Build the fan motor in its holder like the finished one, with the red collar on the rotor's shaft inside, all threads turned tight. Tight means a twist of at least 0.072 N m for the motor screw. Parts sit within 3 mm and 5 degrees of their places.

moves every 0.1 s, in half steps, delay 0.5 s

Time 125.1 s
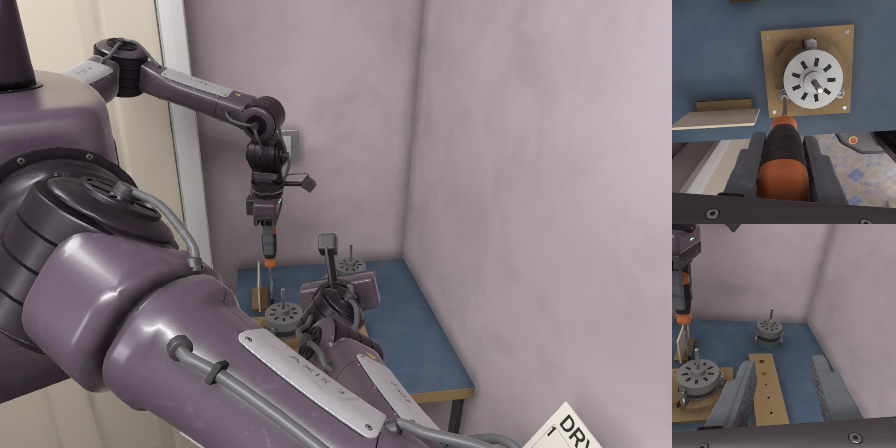C525 R504604423511527596597475496044e517565286 L462624483499600500511500401029e393530485

L497500497500382500500e498506501
L496498498500384500500e500496500
L497496497500384500500e500494500
L497498497499384498500
L499498498499382498500
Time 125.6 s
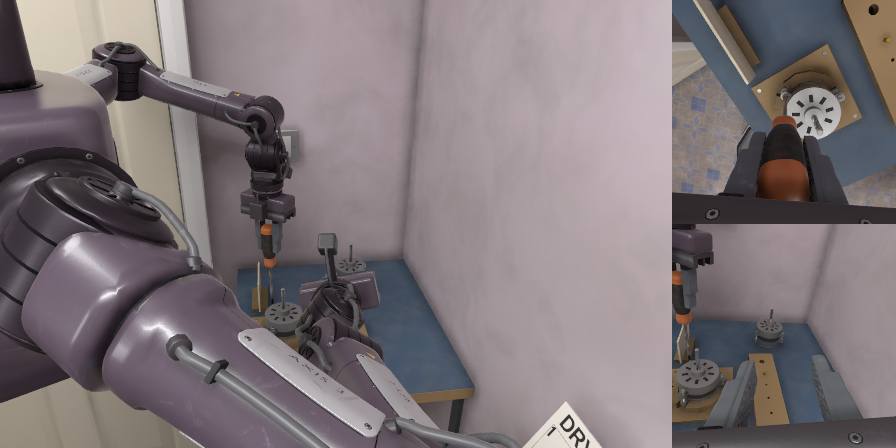C525 R503604423511527596597475496044e517565286 L462624483499600499594501466029e393531485

L499498498500382500500e503500500
L497500497498384501500e507494499
L499502496500388500500
L499506496500408500500
L497508497499444498500
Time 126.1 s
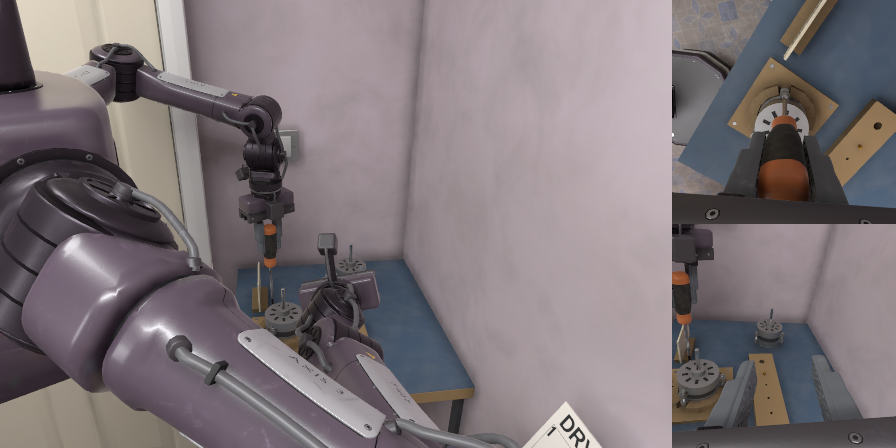C525 R503604423511527596597474496044e517565286 L462624483501600499571500570029e391532486

L499506498500516500500e507494499
L499504498500582500500
L499502498500610500500
L499502498500616500500
L499502498500616500500e513482497
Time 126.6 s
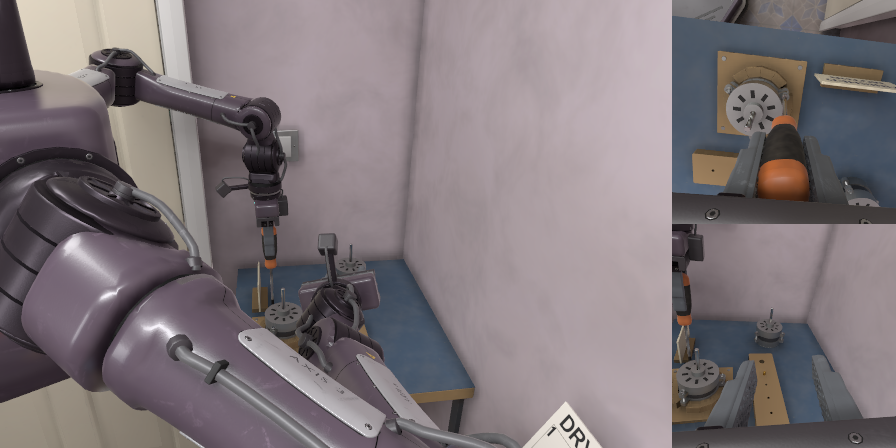C525 R503604423511527596597475496044e517565286 L462625482501600500475500597029e391534486

L499502498500616500500
L499502498502616499500
L497502497502616499500
L499502498500616500500
L499502498500616500500
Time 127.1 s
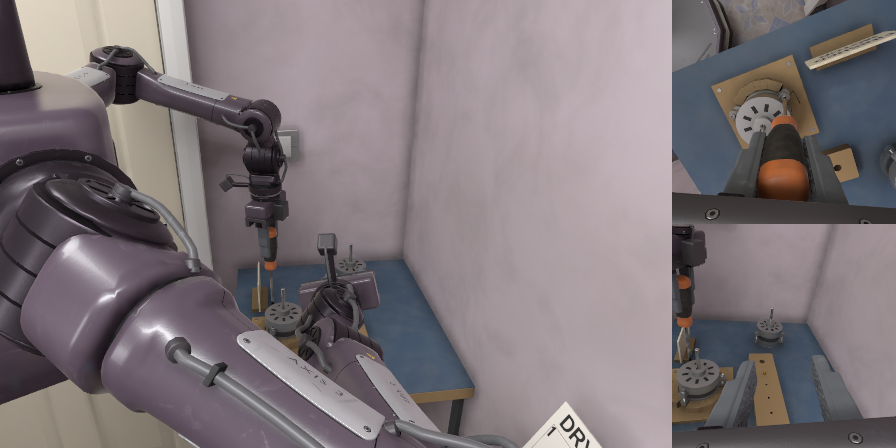C525 R503604423511527596597474496044e517565286 L462626483501600499540501592029e392533485

L499502498500616500500
L499502496500618500500e516480495
L497502497500618500500e513492497
L497502497500616500500
L497502497500614500500e503502500
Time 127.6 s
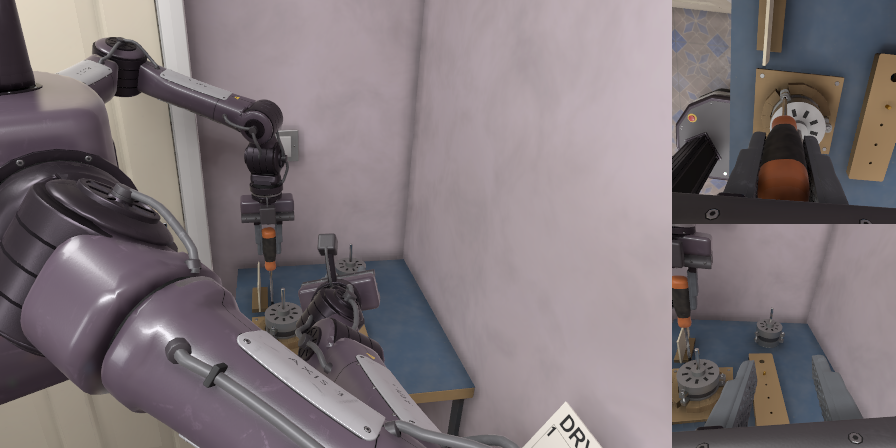C525 R503604423511527596597474496044e517565286 L462626483499600499600501506029e394529485

L497502497500616500500e501506502
L497502497500616500500
L499502498500616500500
L499502498500616500500e503504500
L497502497500616500500
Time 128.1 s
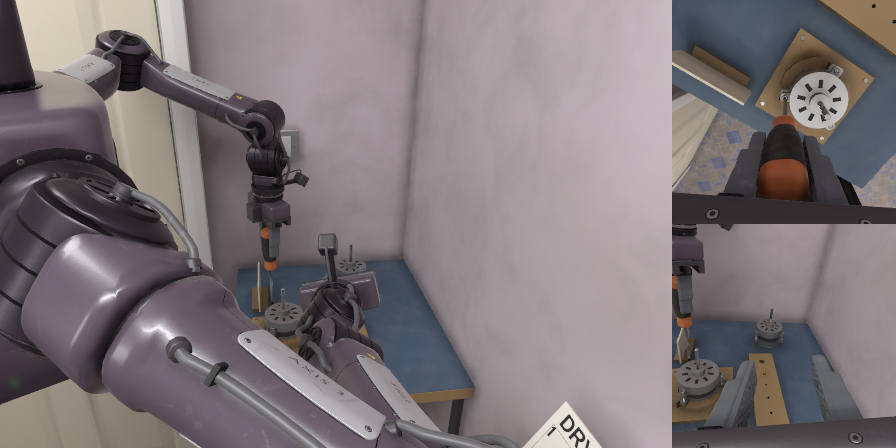C525 R504604423511527596597475496044e517565286 L462626483499600500549501413029e396526484

L497502497500616500500
L497500500500604500500
L499494498500548500500
L499486498500480500500
L499486498500430500500
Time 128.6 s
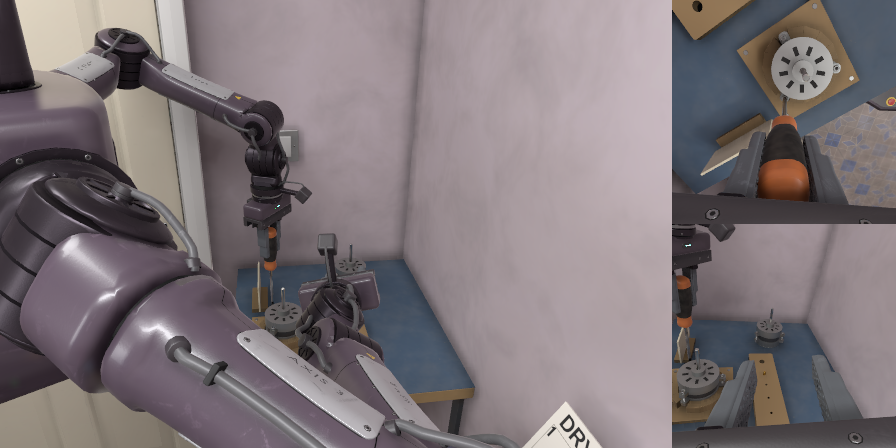C525 R503604423511527596597475496044e517565286 L462626482499600502444501417029e395525484

L496494498500402500500
L499498498500390500500
L499498498499388498500
L499498498502388499500e506506501
L497498500500388500500
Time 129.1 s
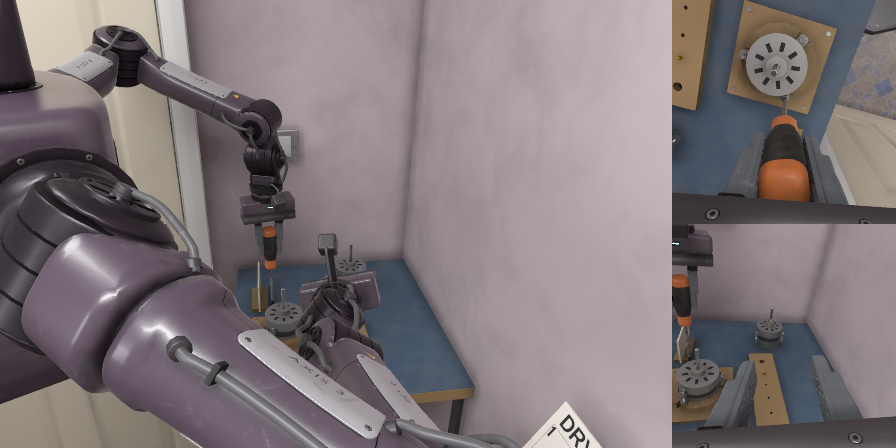C525 R504604423511527596597475496044e517565286 L462625483500600502408501462029e395524484

L499498498500388500500
L499498498500386500500e504512502
L497498500500388500500
L496498498500388500500
L497498497500386500500
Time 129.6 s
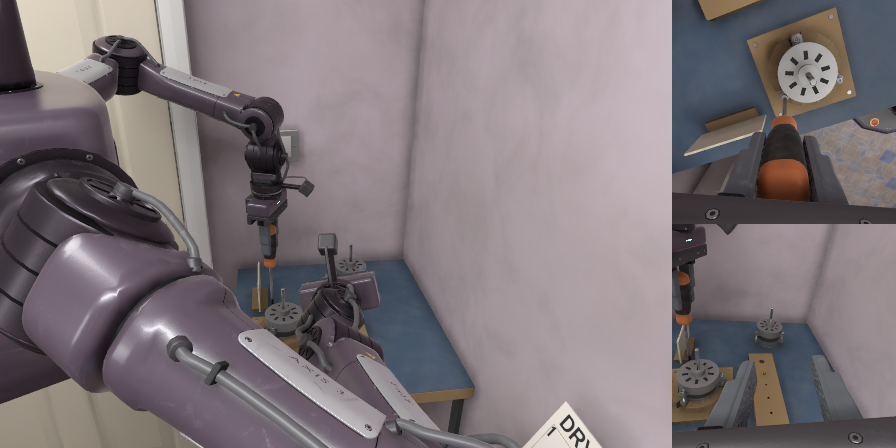C525 R503604423511527596597475496044e517565286 L462625483499600501484501401029e394528485

L499498498500388500500e503502500
L499498498500388500500
L497498497500388500500e500496500
L496498498500388500500e502490499
L499496498500388500500
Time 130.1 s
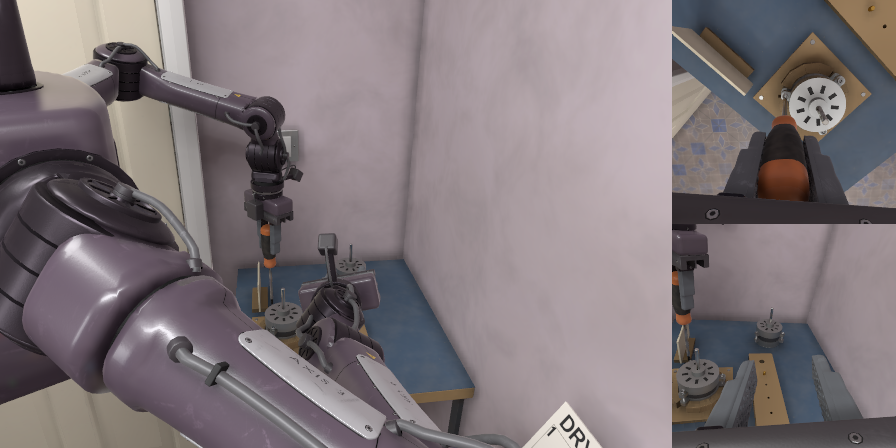C525 R503604423511527596597475496044e517565286 L462625483499600499580501440029e393532485

L497498497500386500500
L497500497500386500500e498502501
L497498497499388498500e502490499
L499498496500388500500
L499500496500388500500
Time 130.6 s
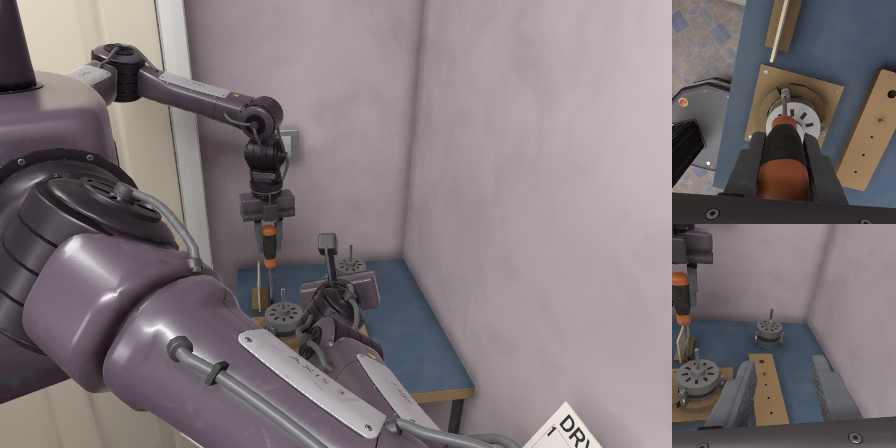C525 R503604423511527596597474496044e517565286 L462625483500600499591501542029e392532485

L499500498500396500500e503498500
L497500500500436500500
L499498498500478500500
hold
hold
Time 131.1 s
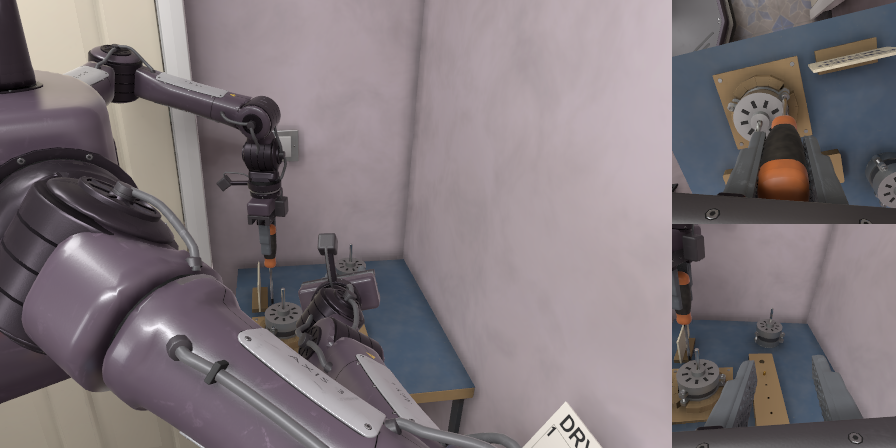C525 R503604423511527596597474496044e517565286 L462625482501600499505501600029e391533486

hold
hold
L499496496
hold
hold
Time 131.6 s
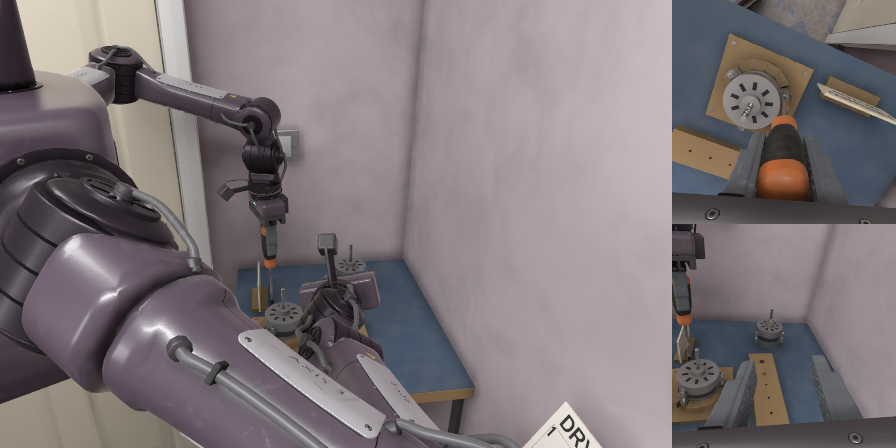C525 R503604423511527596597474496044e517565286 L462625483501600500456501590029e391533486

L499498498
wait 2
L499504498
L499508498502508499500
L499508498502550499500e507496499
L499504498500594500500e513484497
L499502498500612500500
L499502498502616499500
